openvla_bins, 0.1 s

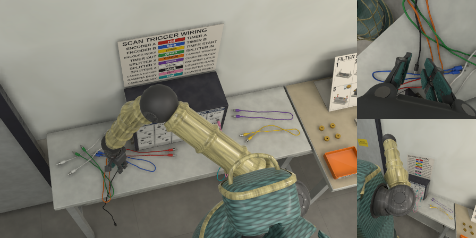R -269 209 1792, -1 48 88, -79 -54 29, 34. Base. Camera 1729, 3 -49 -87

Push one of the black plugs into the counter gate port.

125 132 134 128 125 122 56 128 128 128
